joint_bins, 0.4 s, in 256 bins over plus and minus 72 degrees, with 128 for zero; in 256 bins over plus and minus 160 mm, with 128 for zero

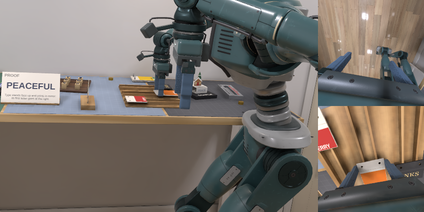R joints 70 98 -94 127 -102 70 22, 277 -412 849, -1 1 -100, 14 -99 -1, 76. L joints 58 96 -39 133 -74 102 -140, 276 366 1044, 0 0 -100, 0 -100 0, 110. Torso joints 383. Base. Camera 379 1194 1264, -6 -96 -29, -100 4 8

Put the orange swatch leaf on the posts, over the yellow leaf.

143 132 127 127 136 140 121 157 128 128 128 128 128 127 128 255 129 128 128 128
